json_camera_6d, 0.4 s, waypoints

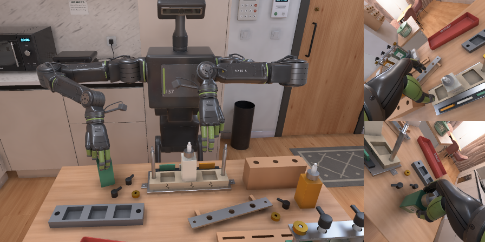R -281 145 936, -13 89 45, 40 46 -79, 44, tips 15 17 124, 24 75 125, 6 75 126, -10 43 56, -22 41 51. L 77 64 871, 1 88 47, -8 -47 88, 76, tips 15 -1 124, 24 -92 126, 6 -92 125, -10 -40 66, -22 -39 59. Base. Camera 664, 0 -88 -47
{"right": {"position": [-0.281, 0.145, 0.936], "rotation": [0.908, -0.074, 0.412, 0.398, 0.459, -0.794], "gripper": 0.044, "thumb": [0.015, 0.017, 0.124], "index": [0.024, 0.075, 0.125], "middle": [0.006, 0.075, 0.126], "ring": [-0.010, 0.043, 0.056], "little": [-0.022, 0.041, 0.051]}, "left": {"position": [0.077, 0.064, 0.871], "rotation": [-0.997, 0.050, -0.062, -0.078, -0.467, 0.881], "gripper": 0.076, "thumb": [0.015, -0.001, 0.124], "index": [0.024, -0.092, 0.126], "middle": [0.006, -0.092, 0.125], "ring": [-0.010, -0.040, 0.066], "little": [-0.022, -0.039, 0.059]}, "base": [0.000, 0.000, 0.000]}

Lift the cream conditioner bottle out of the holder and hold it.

{"right": {"position": [-0.282, 0.146, 0.936], "rotation": [0.907, -0.074, 0.414, 0.399, 0.462, -0.792], "gripper": 0.029, "thumb": [0.016, 0.040, 0.119], "index": [0.023, 0.063, 0.123], "middle": [0.006, 0.066, 0.124], "ring": [-0.010, 0.043, 0.056], "little": [-0.021, 0.041, 0.051]}, "left": {"position": [0.027, 0.062, 0.884], "rotation": [-0.997, 0.035, -0.069, -0.078, -0.470, 0.879], "gripper": 0.076, "thumb": [0.015, 0.000, 0.124], "index": [0.024, -0.093, 0.126], "middle": [0.006, -0.093, 0.125], "ring": [-0.010, -0.040, 0.066], "little": [-0.022, -0.039, 0.059]}, "base": [0.000, 0.000, 0.000]}
